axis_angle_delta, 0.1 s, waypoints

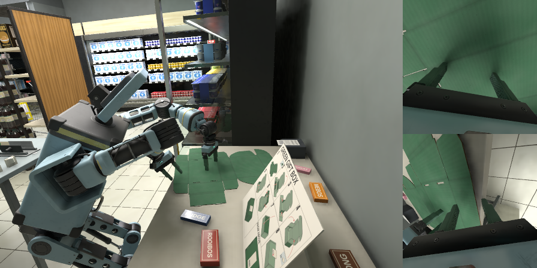R 405 29 26, 53 -8 -84, -83 11 -54, 53. L 611 99 15, 2 -1 -100, -64 -77 0, 100. Base. Camera 386 -961 604, 16 92 -35, 98 -20 -7

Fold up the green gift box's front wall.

right position: 2.5 -0.4 0.8; rotation: 0.43 -0.89 -0.14 0.8; gripper: 5.5
left position: -0.1 0.1 -2.1; rotation: 0.57 0.82 -0.07 0.7; gripper: 10.0
base: 0.0 0.0 0.0
